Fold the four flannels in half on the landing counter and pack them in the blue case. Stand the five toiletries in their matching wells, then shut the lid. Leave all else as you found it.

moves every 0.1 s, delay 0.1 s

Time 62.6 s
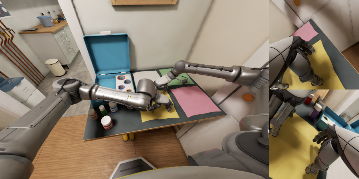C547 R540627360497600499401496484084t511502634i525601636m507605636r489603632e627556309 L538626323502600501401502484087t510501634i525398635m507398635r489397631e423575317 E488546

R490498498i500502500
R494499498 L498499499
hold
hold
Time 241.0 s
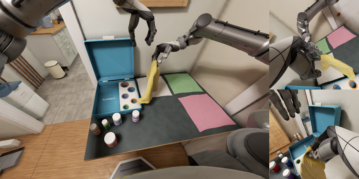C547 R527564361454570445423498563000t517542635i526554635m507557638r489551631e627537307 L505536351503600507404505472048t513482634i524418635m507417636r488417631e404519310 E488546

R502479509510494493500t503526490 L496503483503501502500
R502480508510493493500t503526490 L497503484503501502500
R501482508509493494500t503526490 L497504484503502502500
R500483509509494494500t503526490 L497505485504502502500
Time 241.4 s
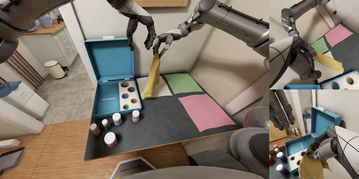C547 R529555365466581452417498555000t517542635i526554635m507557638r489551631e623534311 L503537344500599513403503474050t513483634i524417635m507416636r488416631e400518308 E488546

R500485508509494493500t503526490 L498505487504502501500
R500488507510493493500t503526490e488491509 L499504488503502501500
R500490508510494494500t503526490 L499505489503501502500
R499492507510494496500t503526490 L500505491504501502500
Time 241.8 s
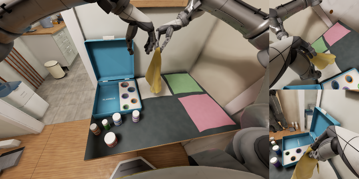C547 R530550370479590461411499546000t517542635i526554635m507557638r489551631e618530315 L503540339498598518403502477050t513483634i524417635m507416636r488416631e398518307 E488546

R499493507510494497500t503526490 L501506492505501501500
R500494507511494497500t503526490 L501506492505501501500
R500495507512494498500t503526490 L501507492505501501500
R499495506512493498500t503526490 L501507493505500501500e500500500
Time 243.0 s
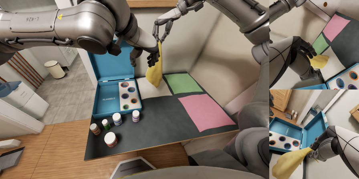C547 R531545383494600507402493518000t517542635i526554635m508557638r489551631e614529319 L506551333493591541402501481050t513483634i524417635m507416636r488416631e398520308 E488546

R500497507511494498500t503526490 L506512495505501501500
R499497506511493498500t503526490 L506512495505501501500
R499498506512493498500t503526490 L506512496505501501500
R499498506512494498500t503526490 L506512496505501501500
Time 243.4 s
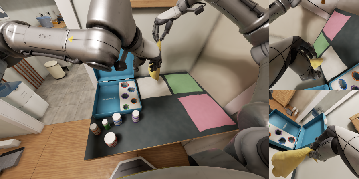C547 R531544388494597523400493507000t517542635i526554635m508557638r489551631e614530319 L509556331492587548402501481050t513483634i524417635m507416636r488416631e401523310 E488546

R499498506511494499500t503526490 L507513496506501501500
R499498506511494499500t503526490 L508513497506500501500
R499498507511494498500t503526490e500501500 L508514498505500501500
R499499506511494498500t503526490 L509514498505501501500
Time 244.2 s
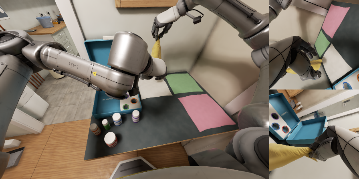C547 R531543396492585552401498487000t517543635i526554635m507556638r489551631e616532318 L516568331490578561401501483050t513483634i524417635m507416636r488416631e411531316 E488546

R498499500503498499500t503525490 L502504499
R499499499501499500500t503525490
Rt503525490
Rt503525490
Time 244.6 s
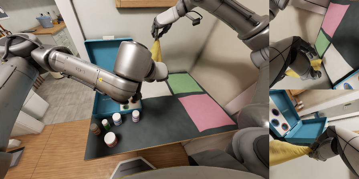C547 R531543397490582557401500483000t517543635i526554635m507556638r489551631e616533318 L518570331489577563401500483050t513483634i524417635m507416636r488416631e413533317 E488546

Rt503525490
Rt503525490
Rt503525490
Rt503525490
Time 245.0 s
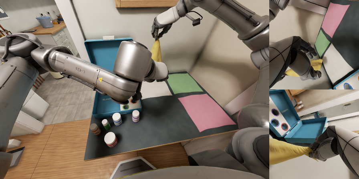C547 R531543397490582557401500483000t517543635i526554635m507556638r489551631e616533318 L518570331489577563401500483050t513483634i524417635m507416636r488416631e413533317 E488546

Rt503525490
Rt503525490
Rt503525490 L499499498501501500500
R499499497500498500500t503525490 L498499498501502500500
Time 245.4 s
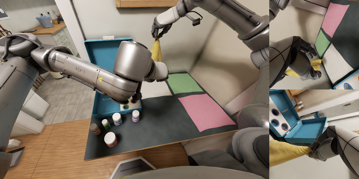C547 R531543397490582557401500483000t517543635i526554635m507556638r489551631e616533318 L518570331489577563401500483050t513483634i524417635m507416636r488416631e413533317 E488546

R498498494500496500500t503525490 L496500499500503500500
R498498492500494500500t503525490 L495501500500504500500
R498498491501492500500t503525490 L494501499501505499500
R499497489501490501500t503525490 L493501499501507499500
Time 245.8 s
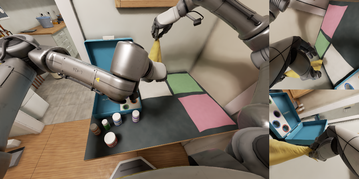C547 R530543395487582556402500478000t517543635i526554635m507556638r489551631e616533318 L517570332492576564401500487050t513483634i524417635m507416636r488416631e410534316 E488546

R499497488500489501500t503525490 L492501499501508500500
R498498488500489500500t503525490 L491501499501508500500
R498499488501489500500t503525490 L491501500501508500500
R498498488501489500500t503525490 L492501500500508500500
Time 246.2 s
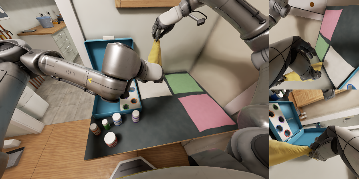C547 R530542391477581554407499463000t517543635i526554635m507556638r489551631e617534317 L514571332500575566400501499050t513483634i524417635m507416636r488416631e403537314 E488546

R499498488500489500500t503525490 L492501500500508499500
R498497489500489501500t503525490 L492501500501507499500
R498498489500488501500t503525490e496501504 L491501500501507500500
R499498488500488500500t503525490 L491501500500508500500
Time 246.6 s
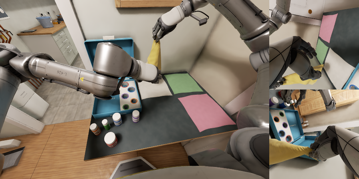C547 R529542386468580550415499447000t517543635i526554635m507556638r489551631e617536318 L511571332508575566401501511050t513483634i524417635m507416636r488415631e395538311 E488546

R498498488500489500500t503525490 L492501500500508500500
R498498488500489500500t503525490 L492502499501508500500
R498498489500489500500t503525490 L492502500501508500500
R498498489501489500500t503525490 L492501500501508500500
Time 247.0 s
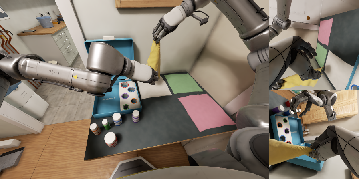C547 R528541381459580544426499433000t517543635i526554635m507556637r489551631e616537319 L508573333516574565403501523050t513483634i524417635m507416636r488415631e389538307 E488546

R498498489501489500500t503525490 L492501500501507500500
R498498488500489501500t503525490 L492501500500507500500
R498498488500489501500t503525490 L491501500500508499500e487489489
R498498489500489500500t503525490 L491501500501508499500
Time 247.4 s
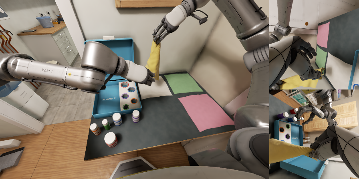C547 R528541376451579537438499422000t517543635i526554635m507555637r489551631e615538321 L505573333524573564406501534050t513483634i524417635m507416636r488415631e383536304 E488546

R498498489500489500500t503525490 L492501500501508500500
R498498489501489500500t503525490 L492502500500508500500
R498498489501489500500t503525490 L492501500500507500500
R497497488500488500500t503525490 L492501500501507500500
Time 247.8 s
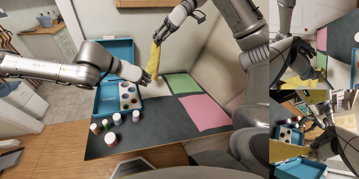C547 R527540372445578529452499412000t517543635i526554635m507555637r489551631e612539323 L502574334532572561411501545050t513483634i524417635m507416636r488415631e379531299 E488546

R497498488500489500500t503525490e492499506 L492501500501508500500
R497498489500489500500t503525490 L492501500501508500500
R498498489501489500500t503525490 L492501500501507500500
R498498489501489501500t503524490 L492502500500507500500e499491496
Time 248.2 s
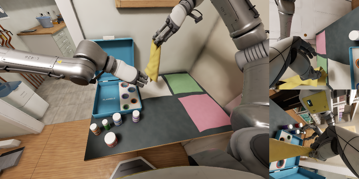C547 R526540367440578520468499405000t517544635i526554635m507555637r489551631e610539325 L499575335539571558417501556050t513483634i524417635m507416636r488415631e377524296 E488546

R498498489500489501500t503524490 L492501500500507500500e500497498
R498498490500490500500t503524490 L493500500501507500500e498507500
R498498491500491500500t503524490 L495501499501506500500
R498498493500494500500t503524490 L496501499500504500500
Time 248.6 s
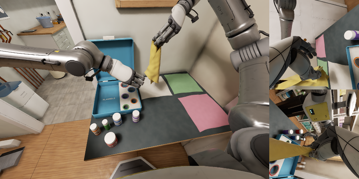C547 R525539363437577511483500401000t517544635i526554635m507555637r489551631e607540327 L496575335546571554423501564050t513483634i524417635m507416636r488415631e375523294 E488546

R498499495500496500500t503524490 L497500498500503500500
Rt503524490
Rt503524490
Rt503524490
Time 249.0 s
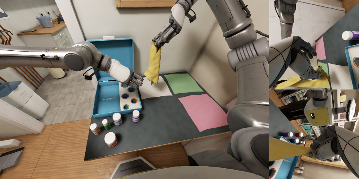C547 R525539361436577506490500400000t517544635i526554635m507555637r489551631e606540328 L495576335549570552427501568050t513483634i524417635m507416636r488415631e374527294 E488546

Rt503524490
Rt503524490
Rt503524490
Rt503524490 L499500500
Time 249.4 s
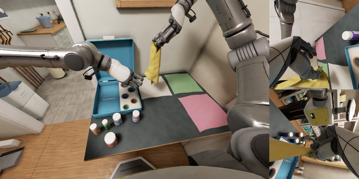C547 R525539361436577506490500400000t517544635i526554635m507555637r489551631e606540328 L495576335548570552426501568050t513483634i524417635m507416636r488415631e374527294 E488546

Rt503524490
Rt503524490
Rt503524490 L500499498
Rt503524490
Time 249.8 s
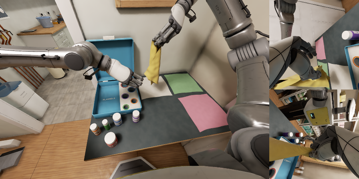C547 R525539361436577506490500400000t517544635i526554635m507555637r489551631e606540328 L495576335548570552426501568050t513483634i524417635m507416636r488415631e374527294 E488546

Rt503524490
Rt503524490 Li500499501
R499499497t503524490 L500499498500501500500t500503500i500496501m500496500r500496500
R499499496501499500500t503524490 L500499498501502499500t499504499i500495500m500495499r500495500
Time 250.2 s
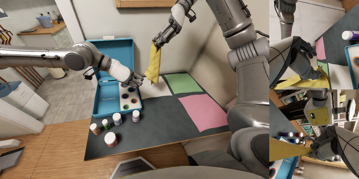C547 R525539361436577506490500400000t517544635i526554635m507555637r489551631e606540328 L495576335549570552427501568050t513483634i524416636m507416636r488415631e374527294 E488546

R500499494501498500500t503524490 L501498497502503498500m500496500
R500499492500498500500t503524490 L501498497502504498500t500502500
R500498491500498500500t503524490 L502498497502506498500
R500498491500497500500t503524490 L502498496502507497500
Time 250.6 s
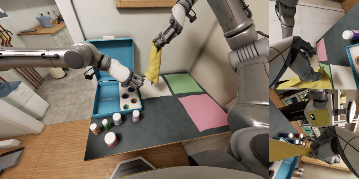C547 R525539358436576505493500400000t517544635i526554635m507555637r489551631e606540327 L496575335553568551430501572059t512487634i524411635m507411636r488411631e374530295 E488546

R500499490500497500500t503524490 L502497496502507496500
R500499489500497500500t503524490 L502497497502507496500
R500499489500497500500t503524490 L503497496502507497500
R500499490500497499500t503524490 L503497496502506497500
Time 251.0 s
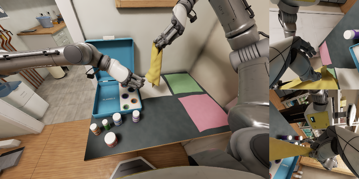C547 R526539354435576502497500400000t517544635i526554635m507555637r489551631e607541327 L498574333562563547439502579059t512487634i524411635m507411636r488411631e374538296 E488546

R500499490500496499500t503524490 L503497497503506496500e503514504
R500498490500496500500t503524490e499498500 L502497497503507496500
R500498490500497500500t503524490 L502497496502507497500
R501498489500497500500t503524490 L502496496502507497500
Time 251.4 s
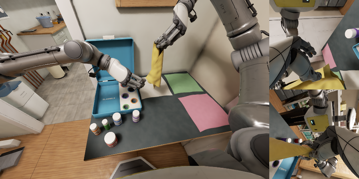C547 R526538350436577499502501400000t517544635i526554635m507555637r489551631e608539326 L499572332570558542447502585059t512487634i524411635m507411636r488411631e374543297 E488546

R500499489500497500500t503524490 L503497496502507496500
R500499490500497500500t503524490 L503497497502507496500
R500499490500497500500t503524490 L502497497503506497500
R500499490500497500500t503524490 L502497497503506497500
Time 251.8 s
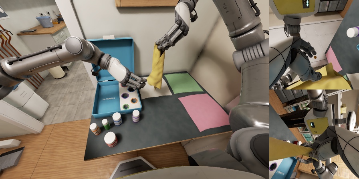C547 R526538346436577496506501400000t517544635i526554635m507555637r489551631e609539325 L501571331577553536457501590059t512487634i524411635m507411636r488411631e376549299 E488546

R500499490500497500500t503524490 L502497497502506497500e505511504
R500499491500497500500t503524490 L502498497502506497500
R500499493t503524490 L502498497502504498500
R500499495500499500500t503524490 L501499498501503498500
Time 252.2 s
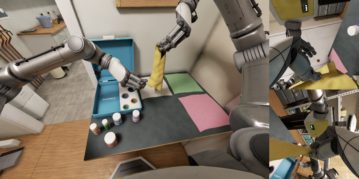C547 R527538343436577494511501401000t517544635i526554635m507555637r489551631e609540325 L502570330582548531465500594059t512487634i524411635m507411636r488411631e378554300 E488546

Rt503524490
Rt503524490
Rt503524490
Rt503524490
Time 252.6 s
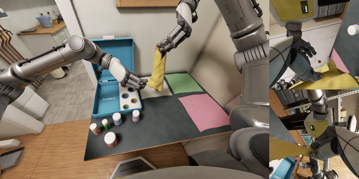C547 R527538342436576493511501401000t517544635i526554635m507555637r489551631e610540325 L503570330583547530467500594059t512487634i524411635m507411636r488411631e378556301 E488546

R499499498t503524490
Rt503524490
Rt503524490
Rt503524490
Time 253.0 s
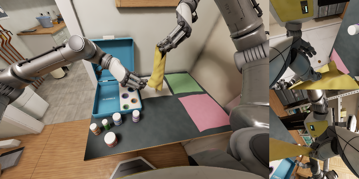C547 R527538342436576493511501401000t517544635i526554635m507555637r489551631e610540325 L503570330583547530467500594059t512487634i524411635m507411636r488411631e378556301 E488546

Rt503524490
Rt503524490
Rt503524490
Rt503524490
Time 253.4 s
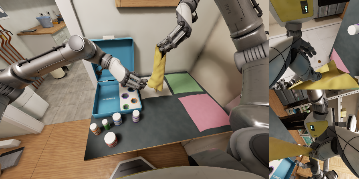C547 R527538342436576493511501401000t517544635i526554635m507555637r489551631e610540325 L503570330583547530467500594059t512487634i524411635m507411636r488411631e378556301 E488546

Rt503524490
Rt503524490
Rt503524490
Rt503524490
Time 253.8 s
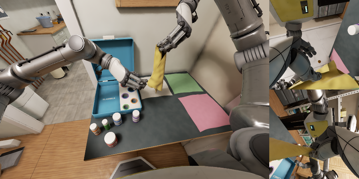C547 R527538342436576493511501401000t517544635i526554635m507555637r489551631e610540325 L503570330583547530467500594059t512487634i524411635m507411636r488411631e378556301 E488546

Rt503524490
Rt503524490
Rt503524490
Rt503524490
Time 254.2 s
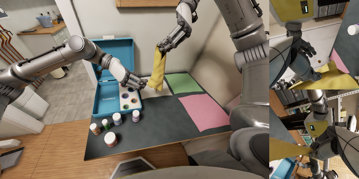C547 R527538342436576493511501401000t517544635i526554635m507555637r489551631e610540325 L503570330583547530467500594059t512487634i524411635m507411636r488411631e378556301 E488546

Rt503524490
Rt503524490 Lt500497500i500502500m500503500r500502500
Rt503524490 L501500499i500501500m500501500r500504500
Rt503524490 L504501500t501491499i500505500m500503499
Rt503524490 L506503502t500499500i500502500m500502500r500501500
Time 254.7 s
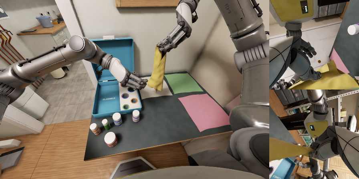C547 R527538342436576493511501401000t517544635i526554635m507555637r489551631e610540325 L503570330583547530467500594055t513484634i524413635m507413636r488413631e379556301 E488546

Rt503524490 L508504503t500497500i500503500m500502500r500501500
Rt503524490 L509505503t500502500i501500500e508501506
Rt503524490 L511505503
Rt503524490 L511505503
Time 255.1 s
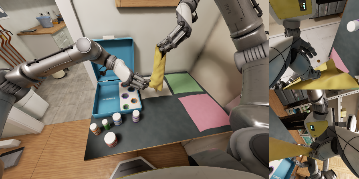C547 R527538342436576493511501401000t517544635i526554635m507555637r489551631e610540325 L507572332583547529467500594050t513482634i525416635m507415635r489415631e382556303 E488546

Rt503524490 L511506504t500501500
Rt503524490 L510506504
Rt503524490 L510505503
Rt503524490 L511505503
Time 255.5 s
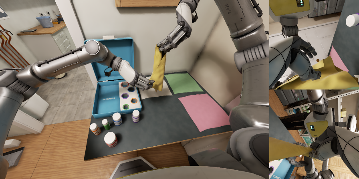C547 R527538342436576493511501401000t517544635i526554635m507555637r489551631e610540325 L512575334583547529467500594051t513483634i525415635m507415635r489415631e386558306 E488546

Rt503524490 L510505503
Rt503524490 L509505503e509501505
Rt503524490 L507504503
Rt503524490 L505503501
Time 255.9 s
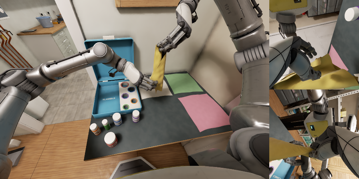C547 R527538342436576493511501401000t517544635i526554635m507555637r489551631e610540325 L517578336583547529467500594051t513483634i525415635m507415635r489415631e390559308 E488546

Rt503524490 L503501500
Rt503524490
Rt503524490 L500499499
Rt503524490
Rt503524490
Rt503524490 Lt500498500i499502500m500503500r500503500
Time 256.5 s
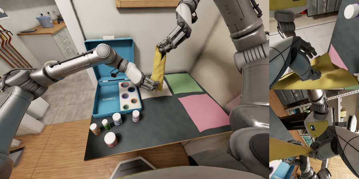C547 R527539342436576493511501401000t517544635i526554635m507555637r489551631e610540325 L519579337583547530467500594051t513483634i525415635m507415635r489415631e392560309 E488546

Rt503524490 Lt501495500i499505500m500505500r500505500
Rt503524490 Lm500505500r500505500
Rt503524490 Lt501496500i500505500m500505500r500505500
Rt503524490 Lt500497500i500505500m500505500r500505500
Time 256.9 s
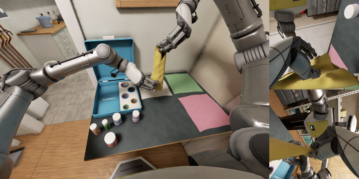C547 R527539342436576493511501401000t517544635i526554635m507555637r489551631e610540325 L519579337583547530467500594042t514478634i524420635m507420635r489420631e392560309 E488546

Rt503524490 Lt500497500i500505500m500505500r500505500
Rt503524490 Lt500497500i500505500m500505500r500505500
Rt503524490 Lt501497500i500505500m500505500r500505500
Rt503524490 Lt501497500i500505500m500505500r500505500
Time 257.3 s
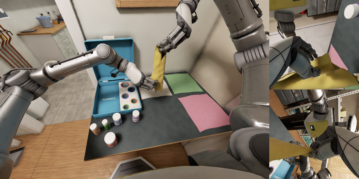C547 R527539342436576493511501401000t517544635i526554635m507555637r489551631e610540325 L519579337583547530467500594032t514475634i525426635m507427635r489426631e392560309 E488546

Rt503524490 Lt501496500i500505500m500505500r500505500
Rt503524490 Li500505500m500505500r500505500
Rt503524490 Lt501496500i500505500m500505500r500505500
Rt503524490 Lt501496500i500505500m500505500r500505500
